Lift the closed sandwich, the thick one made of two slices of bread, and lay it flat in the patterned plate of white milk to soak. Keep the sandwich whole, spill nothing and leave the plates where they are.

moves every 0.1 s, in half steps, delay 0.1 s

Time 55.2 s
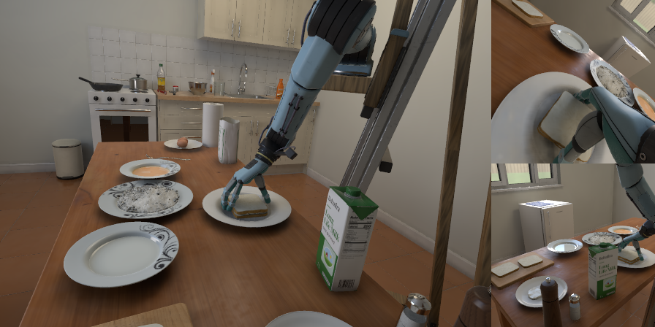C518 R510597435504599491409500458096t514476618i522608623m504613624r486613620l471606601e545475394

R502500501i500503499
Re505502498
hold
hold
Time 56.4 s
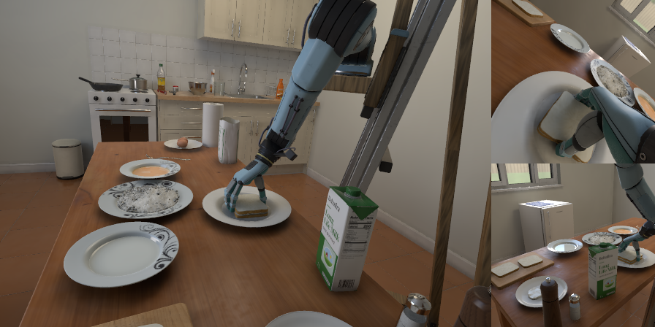C518 R511597435504600491409500458087t515495624i521597625m504596625r487596621l472598606e545475394

Rt500510501i500496501m500498500r500495500l500494502
Rt500515501i500493501m500496500l500495502
hold
R502490501t500513501i500493501m500496500r500497500
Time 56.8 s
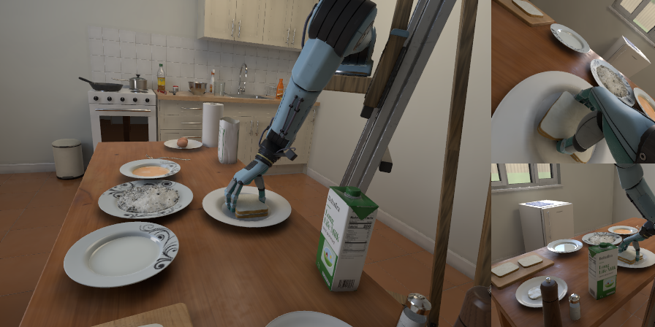C518 R511597436504600491409500458079t515501625i521594626m504595625r487593621l472593608e545476394

R500476500t500511500i500493500m500496500r500496500l500497501
R497450497t500509500i500494500r500496500e502452501
R491420490t500507500i500496500r500496500e509416499
R474406473t500505500i500497500m500497500r500495500l500497501e512388502
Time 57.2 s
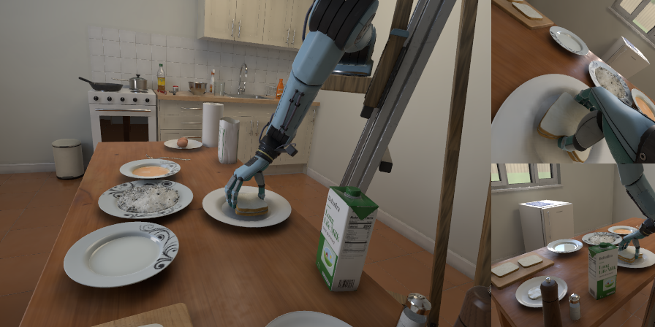C518 R510593435504599491409500458072t516505625i521591625m504592625r487591621l472590609e545472394

R453406453t500504500e511374510
R432426430t499503500i500498500m500498500e506386517
R419452414t499503500e502410518
R409474405t499503500i500499500r500497500e496438518
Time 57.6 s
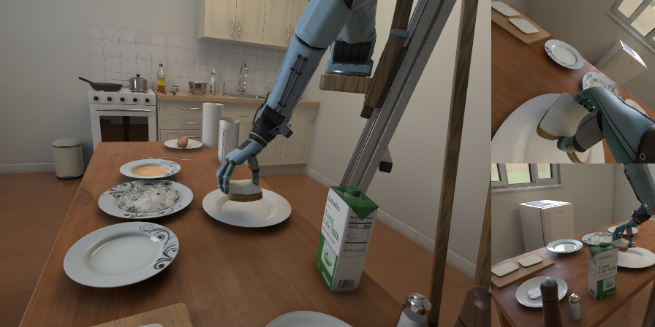C518 R502579427504599491409500458074t516502624i521591625m504591625r487588621l472588610e547454395

R405488401500502500500e490460515
R403492400t500503500e484474515
R403494400m500499500e480484514
R405496401500500500500e473492516
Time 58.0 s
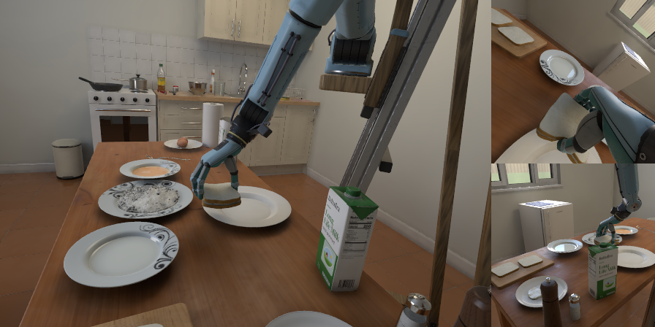C518 R487578411504599491409500459076t515501624i521591625m504591625r487588621l472588610e546445398

R405496401e465496519
R405496401e461504520
R405496401i500499500e456508522
R405498401e451518522
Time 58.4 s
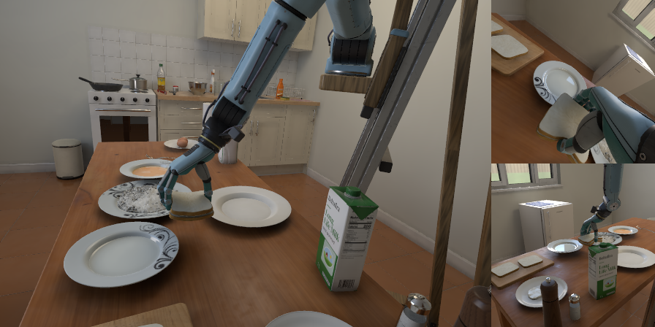C518 R471578394505599491409501459076t515500624i521591625m504591625r487588621l472588610e540444401

R405500401e443526526
R408508404
R412518410
R426524424
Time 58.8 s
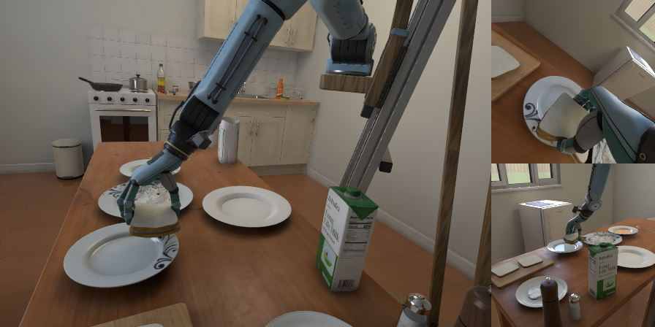C518 R455579378505599491409501459076t515500624i521592625m504591625r487587621l472588610e531448405

R444526443
R466520464
R485512484
hold
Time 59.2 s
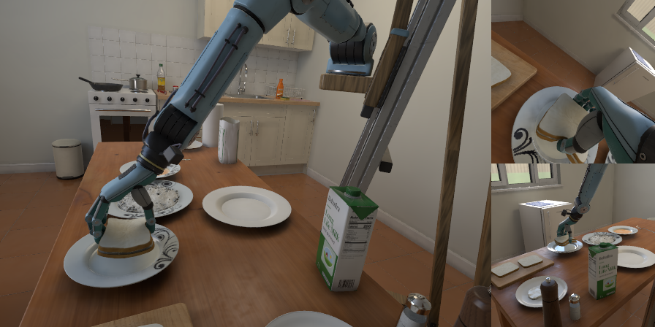C518 R446583368505599491409501459076t515500624i521592625m504591625r487587621l472588610e522456410

hold
hold
hold
R502512501
R501528498
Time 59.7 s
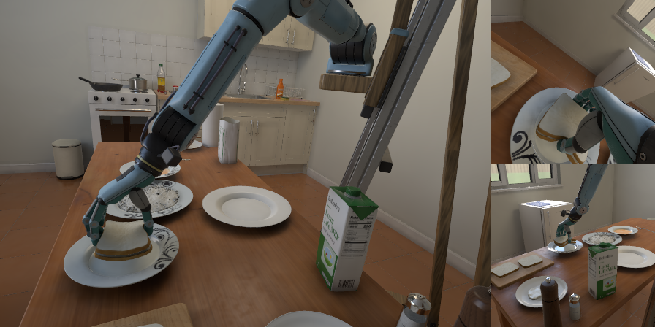C518 R446584368504599491409500459076t515500624i521592625m504591625r487587621l472588610e521457410

R501540498
R501544498
R500542500497500501500
R502536501
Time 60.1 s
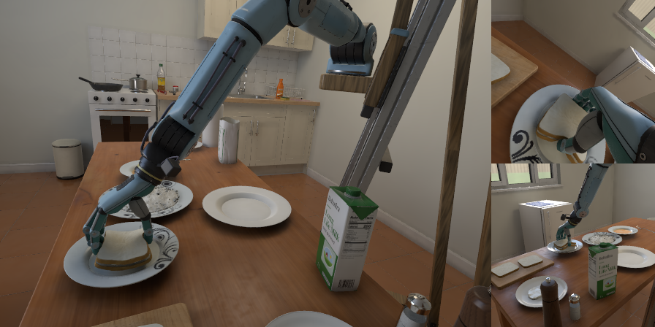C518 R446589367505599491409500459076t515500624i521592625m504591625r487587621l472588610e521463410

R502522501
hold
hold
hold
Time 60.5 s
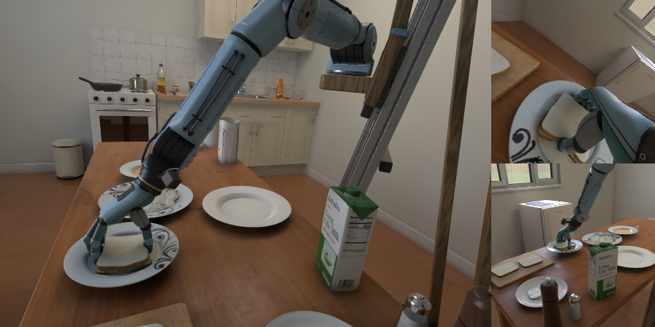C518 R445594367504599490409500459076t515500624i521592625m504591625r487587621l472588610e521468409

hold
Rt500502501i500500501m500501500r500500501l500501499
R502496501t499496501i500506501m500506501r500508501l500508497
R502494501t500490500i500511500m500513501r500516501l500514494
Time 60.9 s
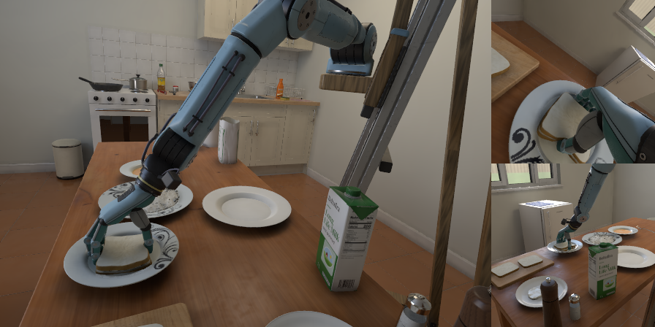C518 R445594367504599490409500459079t516499624i521593626m504592625r487588622l472588609e521468409

R502492501t500490499i500511499m500513500r500514500
R502490501t500492498r500511499l500508496
Rt500495498r500507499
R499490502t500498499r500507499
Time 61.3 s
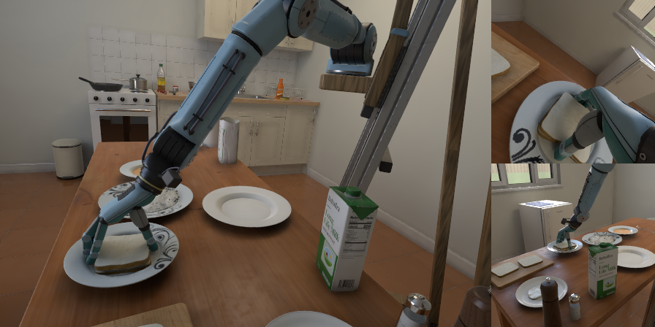C518 R446593367504599490409499459096t515488623i521604625m504605626r487602622l472602603e521467409

R501490503t500500501r500507498
R499484502r500507498
R501478503
R500464500r500504499
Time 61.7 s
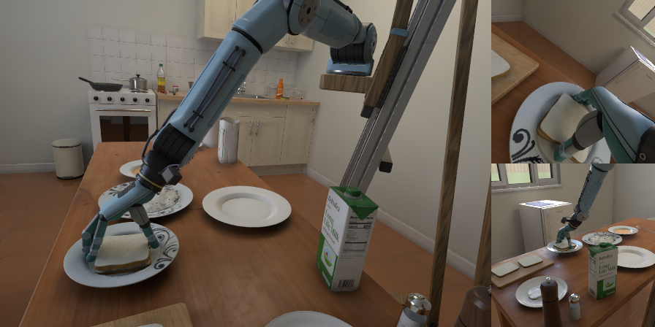C518 R446592367504599490409499459096t515487623i521604625m504606626r488609621l472603603e521466409

R502448501r500499500
R509426503r500497501
R518408509e518412502
R535396515e534394500
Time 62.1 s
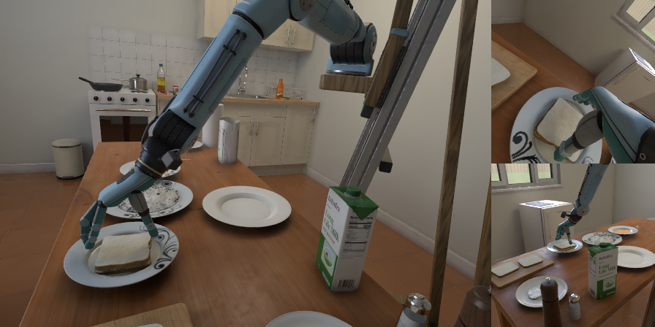C518 R446583368504599490409499459096t515488623i521604625m504606626r488608621l472603603e522459410

R549396522e546392498
R559406526e553398496
R561422527e553414496
R549444522e542438496
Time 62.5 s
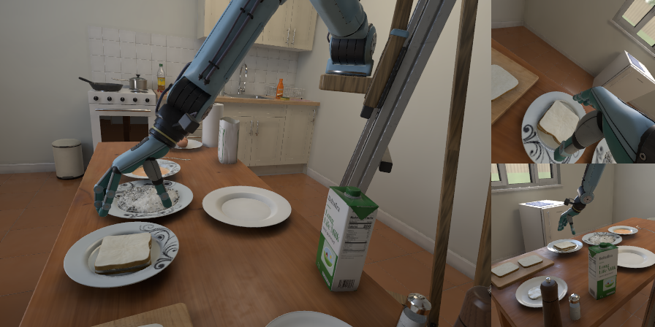C518 R453567371504599489409499459096t515488623i521604625m504606626r488607622l472603603e528442409

R536464518e531460497
R521480512
hold
hold
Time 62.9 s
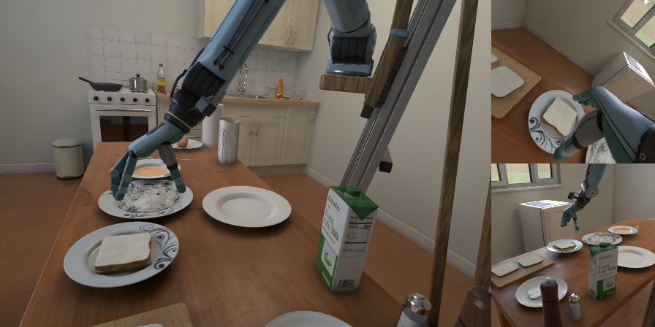C518 R459561373504599490409499459096t515488623i521604625m504606626r488607622l472603603e535434408

hold
hold
hold
R502498501
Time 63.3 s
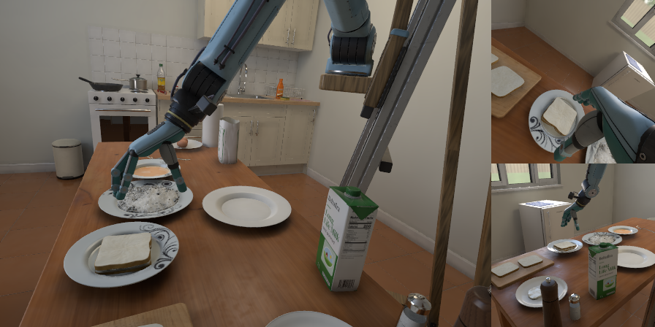C518 R459561374504599490409500459096t515488623i521604625m504606626r488607622l472603603e535433408

hold
hold
hold
hold
